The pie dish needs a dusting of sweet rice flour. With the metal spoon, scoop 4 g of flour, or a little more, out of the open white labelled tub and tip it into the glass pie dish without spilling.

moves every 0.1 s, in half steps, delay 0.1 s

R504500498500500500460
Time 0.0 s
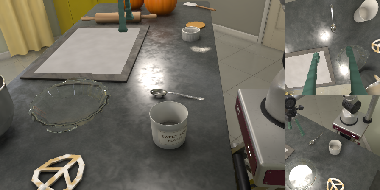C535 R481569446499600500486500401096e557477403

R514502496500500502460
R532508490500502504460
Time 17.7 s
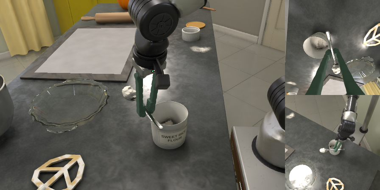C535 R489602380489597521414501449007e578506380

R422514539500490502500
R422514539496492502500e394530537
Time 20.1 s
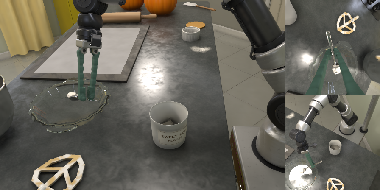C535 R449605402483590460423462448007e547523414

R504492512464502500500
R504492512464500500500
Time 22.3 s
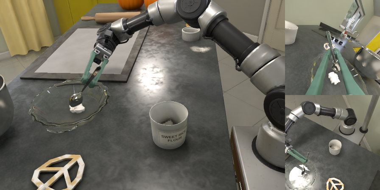C535 R450600416483517403423436502007e542561454

R534474496532492508500
R538472496536492510500
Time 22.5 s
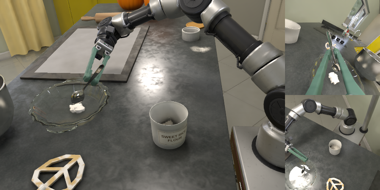C535 R453597416485527405426433493007e545551450

R540470497536490510500
R542476499534490510500
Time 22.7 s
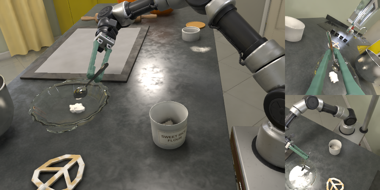C535 R457595415486540409429433482007e549543446

R546482503534490510500
R552488507534490510500
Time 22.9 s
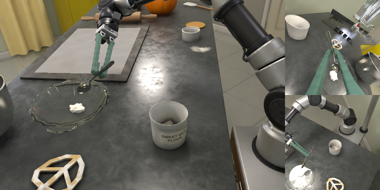C535 R460593415487548413431433473007e551540444

R556494511536490508500
R560504517536490508500
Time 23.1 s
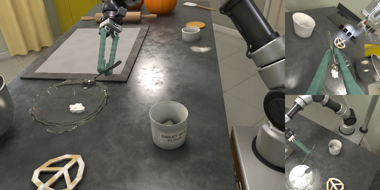C535 R465592416488558420434435462007e555533439

R566512521534490510500
R572520525534490510500
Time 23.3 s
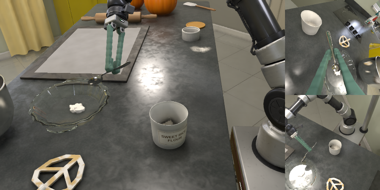C535 R473593418489570430438440449007e563524431

R576526529534490510500
R576528531536490508500e530474470
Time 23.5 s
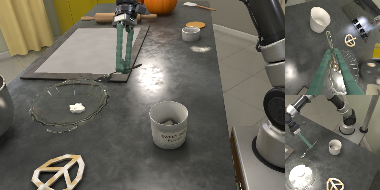C535 R478595420488576437441443442007e566521429

R578528531536490508500
R580526531536490508500
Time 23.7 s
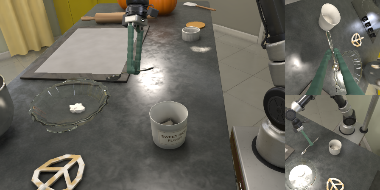C535 R486599423488584447445449433007e573516423

R578526531534490508500
R576526531534490508500
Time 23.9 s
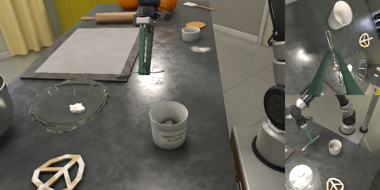C535 R494602427486590458449457425007e578512415

R578526531534490508500
R582528531536490510500
